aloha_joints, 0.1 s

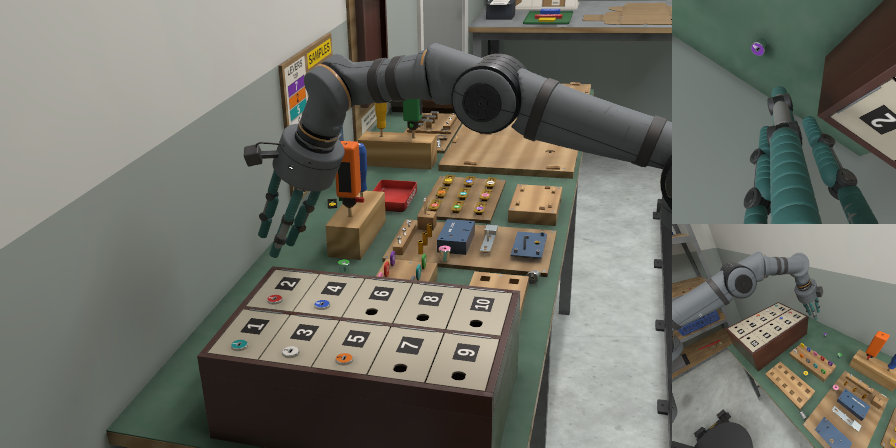R joints -22 31 67 33 -18 64 77, 839 -36 167, 42 -7 -90, -88 19 -43, 40. Torso joints 787. Base. Camera 315 1107 755, 31 -85 -41, -95 -32 -6
[-0.388, 0.535, 1.166, 0.578, -0.309, 1.116, 1.335, 0.31, 0.787, 0.000, 0.000, 0.000]

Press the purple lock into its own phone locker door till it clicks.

[-0.342, 0.537, 1.287, 0.505, -0.221, 0.947, 1.313, 0.31, 0.787, 0.000, 0.000, 0.000]
